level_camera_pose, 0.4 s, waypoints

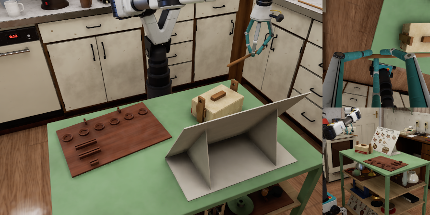R 382 531 1080, -1 100 1, -99 -1 -11, 19, tips 0 -18 199, 16 9 200, -11 6 202. Base. Camera 737, -2 60 80, 100 3 0
R595633520499600501401499489019t500500500i500500500m500500500 B500500500

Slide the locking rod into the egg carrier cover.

R609650523500600500401500488004t500501500i497501499m507496498
